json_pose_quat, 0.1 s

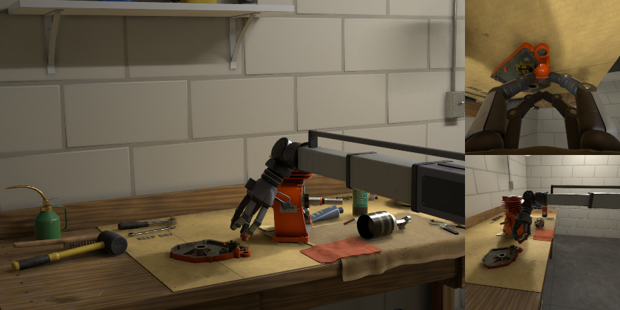R 797 -579 82, 49 28 -82, -50 86 0, 17, tips 18 -17 146, 18 17 146, -18 6 146, -18 -6 146. Camera 245 1074 531, 32 -94 -14, -95 -32 -2
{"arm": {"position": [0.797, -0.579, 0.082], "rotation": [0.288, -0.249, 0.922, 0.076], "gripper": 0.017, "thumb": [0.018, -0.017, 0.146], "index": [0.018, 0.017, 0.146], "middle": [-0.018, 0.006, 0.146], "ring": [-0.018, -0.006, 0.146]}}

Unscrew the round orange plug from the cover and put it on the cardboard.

{"arm": {"position": [0.794, -0.579, 0.079], "rotation": [0.281, -0.227, 0.930, 0.071], "gripper": 0.002, "thumb": [0.018, -0.009, 0.143], "index": [0.018, 0.007, 0.142], "middle": [-0.018, -0.005, 0.141], "ring": [-0.018, 0.006, 0.141]}}
